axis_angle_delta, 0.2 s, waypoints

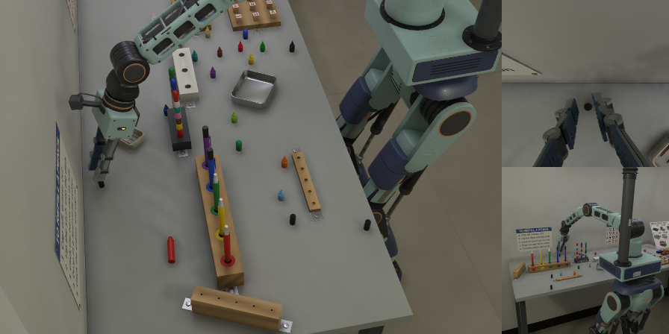R 802 146 843, 39 9 -92, 21 -98 0, 25. Base. Camera 696 1126 1921, -16 -63 -76, -97 24 0

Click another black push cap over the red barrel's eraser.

position: 0.0 0.0 -1.6
base: 0.0 0.0 0.0
